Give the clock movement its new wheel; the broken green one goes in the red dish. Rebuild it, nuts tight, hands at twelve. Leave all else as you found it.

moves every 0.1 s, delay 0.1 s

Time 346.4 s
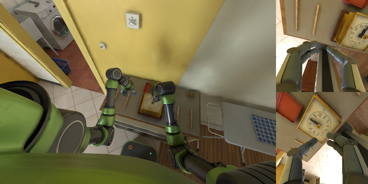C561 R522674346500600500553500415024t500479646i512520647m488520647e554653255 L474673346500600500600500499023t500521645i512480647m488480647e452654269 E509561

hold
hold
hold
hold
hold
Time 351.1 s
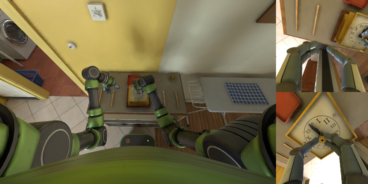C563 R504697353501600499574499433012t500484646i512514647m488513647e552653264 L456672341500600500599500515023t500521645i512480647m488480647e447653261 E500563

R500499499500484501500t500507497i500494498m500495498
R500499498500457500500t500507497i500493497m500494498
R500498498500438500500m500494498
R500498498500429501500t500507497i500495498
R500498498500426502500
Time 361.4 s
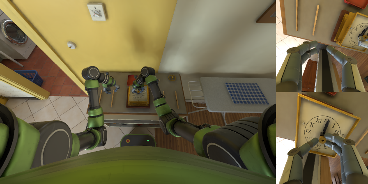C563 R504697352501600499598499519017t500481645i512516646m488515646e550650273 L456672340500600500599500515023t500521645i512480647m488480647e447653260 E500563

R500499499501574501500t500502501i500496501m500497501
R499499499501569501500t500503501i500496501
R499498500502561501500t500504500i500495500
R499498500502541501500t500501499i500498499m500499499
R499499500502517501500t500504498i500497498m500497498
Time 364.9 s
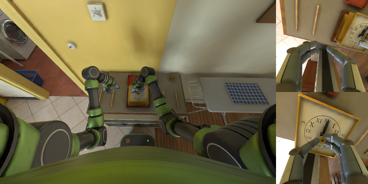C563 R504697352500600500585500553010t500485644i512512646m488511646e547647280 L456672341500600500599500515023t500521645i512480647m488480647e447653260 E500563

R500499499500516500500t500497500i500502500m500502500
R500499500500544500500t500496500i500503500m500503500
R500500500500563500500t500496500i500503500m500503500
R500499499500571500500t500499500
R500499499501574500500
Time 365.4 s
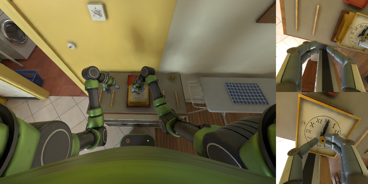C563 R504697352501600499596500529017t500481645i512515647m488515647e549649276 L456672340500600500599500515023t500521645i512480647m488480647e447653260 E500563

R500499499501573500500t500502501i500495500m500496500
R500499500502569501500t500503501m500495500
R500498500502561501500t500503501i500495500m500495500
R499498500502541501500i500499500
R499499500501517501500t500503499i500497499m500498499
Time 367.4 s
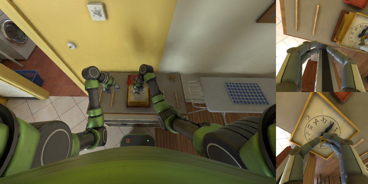C563 R504696352500600500576500565009t500485645i512512647m488511646e546647282 L456672340500600500599500515023t500521645i512480647m488480647e447653260 E500563

R500499499500508500500t500502499i500498499m500498499
R500499499500527500500t500499500i500501500m500501500
R500499499501548500500t500498500i500502500m500502500
R500499499501564500500t500497500i500503500m500503500
R500499499500571500500t500496500i500505500m500503500
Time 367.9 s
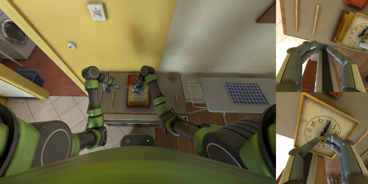C563 R504697352501600500596499529014t500483645i512514647m488515647e549649276 L456672340500600500599500515023t500521645i512480647m488480647e447653260 E500563

R500499499500574501500t500495500i500507500m500506500
R500499500501574501500t500503501i500496500m500496500
R500499500502569501500t500504501i500495500
R500499501502561501500
R499498500502541501500t500501499i500499499m500499499
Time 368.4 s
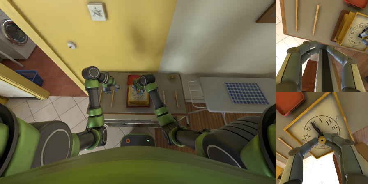C563 R504697353501600499578499438013t500483646i512513647m488513647e552653264 L456672341500600500599500515023t500521645i512480647m488480647e447653261 E500563

R499499500501517501500t500504498i500498499m500498499
R500499499500484500500t500507497i500495498m500495498
R500499498500456500500t500508497i500494498m500494498
R500499498500438500500t500504499i500496499m500497499
R500499498500429501500t500505499i500496499m500497499
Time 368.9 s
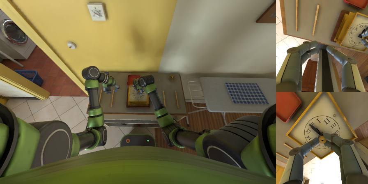C563 R504697352501600499588499453010t500485645i512512646m488512646e551652265 L456672341500600500599500515023t500521645i512480647m488480647e447653260 E500563

R500499498500426501500t500506498
R500499498500425502500i500495498m500496498
R500499498500430502500t500507497i500494498m500495498
R500498498499438502500t500505498i500496498m500496499
R500498499499459501500t500502500i500499500m500499500
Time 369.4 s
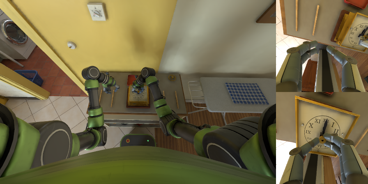C563 R504697352500600500589499546009t500485645i512512646m488511646e548648278 L456672341500600500599500515023t500521645i512480647m488480647e447653260 E500563

R500498499499483501500t500499500i500501500m500501500
R500499499500516500500t500497500i500502500m500502500
R500499500500543500500t500496500i500503500m500503500
R500499500500562500500t500496500i500504500m500504500
R500499500500571500500t500498500
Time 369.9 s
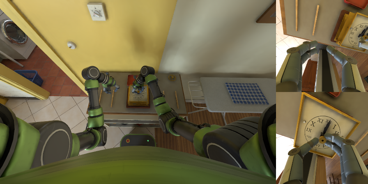C563 R504696352501600500596499529017t500481645i512516647m488515646e549649276 L456672340500600500599500515023t500521645i512480647m488480647e447653260 E500563

R500499499500574500500i500503500m500504500
R500499499501574501500t500503500i500495500m500496500
R500499499502569501500t500504500i500495500
R499499500502561501500i500495500
R499498500502541501500t500499500i500499500m500499500
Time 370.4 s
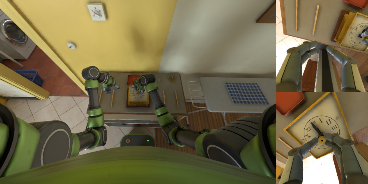C563 R504697353501600499578499438014t500483645i512514647m488513647e552653264 L456672341500600500599500515023t500521645i512480647m488480647e447653261 E500563

R499499500501517501500t500503499i500498499m500498499
R500499499500484501500t500506498i500495498m500496498
R500500498500456500500t500507497i500494497m500494497
R500499498500438500500m500495498
R500499498500429501500t500507498i500494498m500495499
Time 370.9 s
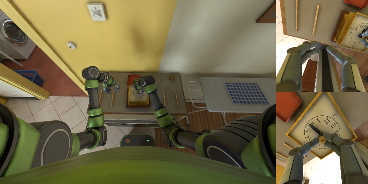C563 R504697352501600499588499453010t500484644i512512646m488511645e551652265 L456672341500600500599500515023t500521645i512480647m488480647e447653260 E500563

R500498499500426501500m500496499
R499498498500426502500
R500498498500430502500
R500498498500438502500t500505498i500496498m500497499
R500499499499458501500t500501500i500498500m500499500
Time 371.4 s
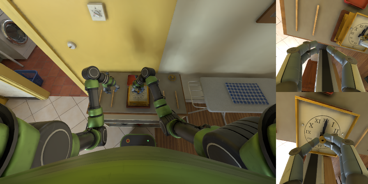C563 R504696352501600500592499539010t500485645i512513646m488511646e549649276 L456672341500600500599500515023t500521645i512480647m488480647e447653260 E500563

R500499499499483500500t500499500i500501500m500501500
R500499499500516500500t500497500i500502500m500502500
R500499500500544500500t500496500i500503500m500503500
R500499500500562500500
R500499500500571500500t500499500i500502500m500502500
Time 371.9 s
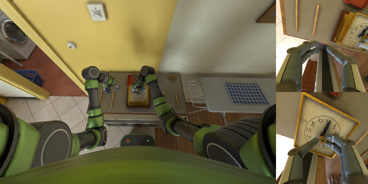C563 R504696352501600500596499529017t500481645i512516647m488515646e549649276 L456672340500600500599500515023t500521645i512480647m488480647e447653260 E500563

R500499499501574501500i500503500m500504500
R500499499501574501500t500503501i500496500m500497501
R500499499501569501500
R499498500502561501500t500504500i500495500m500495500
R499499500502541501500t500501499i500499499m500499499
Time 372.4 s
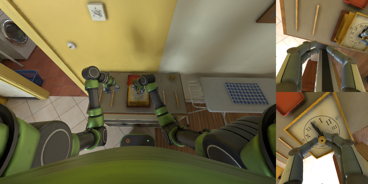C563 R504696353501600499578499438013t500483646i512513647m488513647e552653264 L456672341500600500599500515023t500521645i512480647m488480647e447653261 E500563

R499499500501517501500t500504498i500498499m500498498
R500499499500484501500t500507498i500495498m500494498
R500499498500456500500t500508497i500494497m500493497
R500499498500437500500i500493498m500494498
R500499498500429501500t500506498i500494498
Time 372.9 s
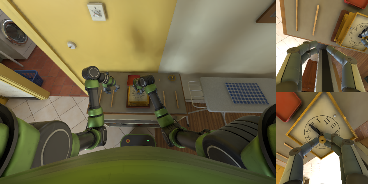C563 R504697352501600499588499453010t500485645i512512646m488511646e551652265 L456672341500600500599500515023t500521645i512480647m488480647e447653260 E500563

R500498499500426501500t500507498
R500498498500426502500
R500498498500430502500
R499498498500438502500t500505498i500496499m500497499
R499498499499458501500t500502500i500499500m500499500
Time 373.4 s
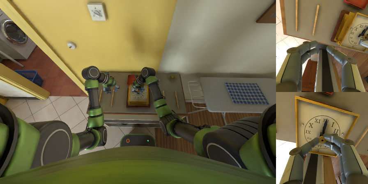C563 R504696352500600500589499546010t500485645i512512646m488511646e548648278 L456672341500600500599500515023t500521645i512480647m488480647e447653260 E500563

R499498499499483500500t500499500i500501500m500501500
R500499499500516500500t500497500i500502500m500502500
R500499500500544500500t500496500i500503500m500503500
R500500500500562500500t500496500
R500499499500571500500t500498500i500502499m500502499
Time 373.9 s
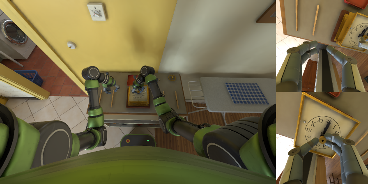C563 R504696352501600500593499538016t500482645i512515646m488515646e548648279 L456672340500600500599500515023t500521645i512480647m488480647e447653260 E500563

R500499499501574501500
R500499499501574501500t500504500i500496500m500496500
R500499500501569501500i500497501m500497501
R500499500501561501500t500504501i500497501m500497501
R499498500502541501500t500501500i500501500m500501500
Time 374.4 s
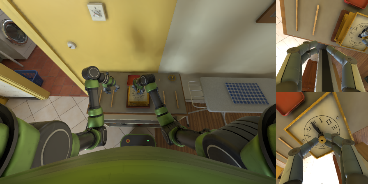C563 R504696353501600499583499444014t500483645i512514647m488513646e551652265 L456672341500600500599500515023t500521645i512480647m488480647e447653261 E500563

R499499500502517501500t500503499i500498499m500498499
R500499499501484500500t500506497i500496498m500496498
R500499498500456500500t500503498i500497499m500497499
R500499498500438500500t500503499i500497499
R500499498500429501500
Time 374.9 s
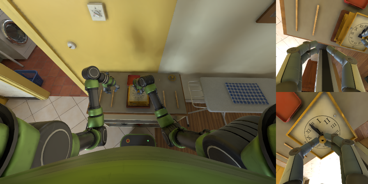C563 R504696352501600499588499453011t500485645i512513646m488512646e551652265 L456672341500600500599500515023t500521645i512480647m488480647e447653260 E500563

R500499498500426501500t500505498i500497499m500498499
R500499498500426501500t500506498i500496499m500497499
R500498499500430502500
R500498499499438502500t500506498
R500498499499457501500t500507498i500495498m500496499
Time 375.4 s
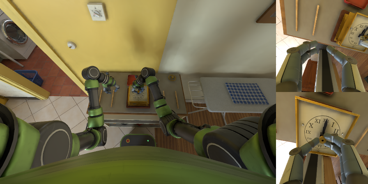C563 R504696352500600500589499546010t500486644i512513646m488512646e548648279 L456672341500600500599500515023t500521645i512480647m488480647e447653260 E500563

R500498499499476501500i500494498
Rm500495499
hold
R500499499500499500500t500505498i500495498
R500499499t500503499i500496499m500496499
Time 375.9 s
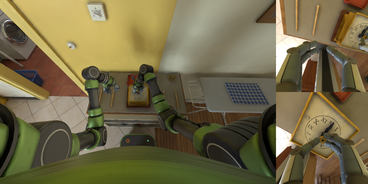C563 R504696352500600499577501564010t500486645i512513646m488512646e546647282 L456672341500600500599500515023t500521645i512480647m488480647e447653260 E500563

Ri500497499m500497499
R500499499500502500500t500501500i500499500m500499500
R500499499500507500500t500499500i500501500m500501500
R500499499501526500500t500498500i500502500m500502500
R500500500501547499500t500497500i500503500m500503500
R500500500500563500500t500496500i500504500m500504500
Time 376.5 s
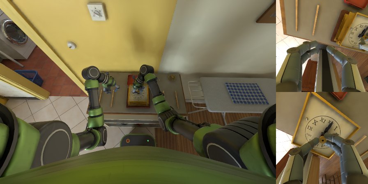C563 R504696352500600500589500546014t500483645i512515646m488515647e548648279 L456672340500600500599500515023t500521645i512480647m488480647e447653260 E500563

R500499499500571500500
R500499499500573501500t500499500m500504500
R500499499501573501500t500504500i500496500m500495500
R500499499501569501500i500495500
R500498500502561501500t500504500i500495500
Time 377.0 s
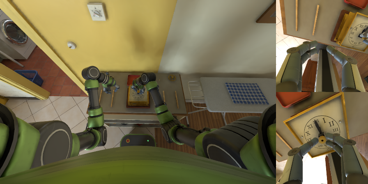C563 R504696353501600499588499452015t500483645i512515647m488514647e551652265 L456672341500600500599500515023t500521645i512480647m488480647e447653260 E500563

R500498500502541501500t500501500i500499500m500499500
R500499500501517501500t500504499i500498499m500498499
R500500499500484500500t500506498i500496498m500495498
R500500498500457500500t500508497i500494498m500493497
R500499498500438500500t500507497i500495498
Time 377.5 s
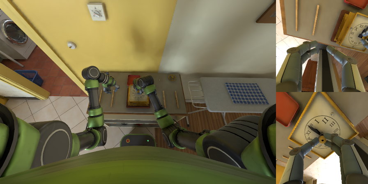C563 R504696353501600499579499438010t500485645i512513646m488512646e552653264 L456672341500600500599500515023t500521645i512480647m488480647e447653261 E500563

R500499498500429501500t500508497i500494498m500494498
R500499498500425501500
R500499498500425502500
R500498498499430502500
R500498498499438502500t500506498i500496499m500496499
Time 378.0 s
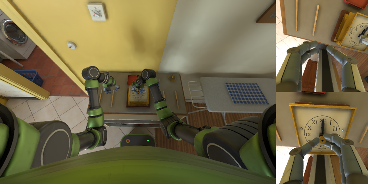C563 R504696352501600500598499522009t500485645i512512646m488511646e550650273 L456672341500600500599500515023t500521645i512480647m488480647e447653260 E500563

R500498499499458501500t500502500i500499500m500499500
R500498499499483501500t500499500i500501500m500501500
R500499499500516500500t500498500i500502500m500502500
R500499499500544500500t500497500i500503500m500503500
R500499500500562500500t500496500i500504500m500504500
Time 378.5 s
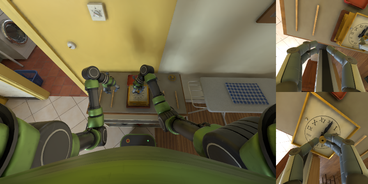C563 R504696352500600500585500552013t500484645i512514646m488513647e547647280 L456672340500600500599500515023t500521645i512480647m488480647e447653260 E500563

R500499499500571500500t500497500
R500499500500574501500i500503500m500504500
R500499499501574501500t500504500i500496500m500495500
R500499500501569501500m500495500
R499499500502561501500t500505500m500495500
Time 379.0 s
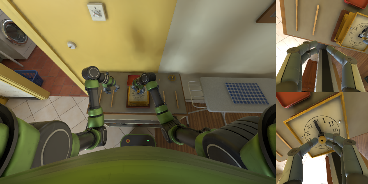C563 R504696353501600499592499460016t500482645i512516647m488515647e551652268 L456672341500600500599500515023t500521645i512480647m488480647e447653260 E500563

R499499500502541501500t500501500m500499500
R499499499501517501500t500503498i500499499m500497498
R500499499500484500500t500506497i500496498m500494497
R500499498500456500500t500508497i500494498m500493497
R500499498500437500500t500504499i500496499m500497499
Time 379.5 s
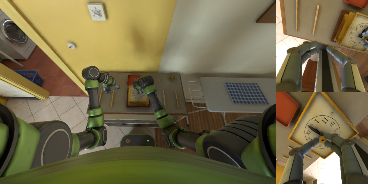C563 R504696353500600499574499433011t500485645i512513646m488512646e552653263 L456672341500600500599500515023t500521645i512480647m488480647e447653261 E500563

R500499498500429501500
R500498498500426501500t500505498
R500498499500426502500t500507498i500496498m500497499
R500498499500430502500t500507497i500495498m500496499
R500498499499438502500t500505498i500496498m500497499
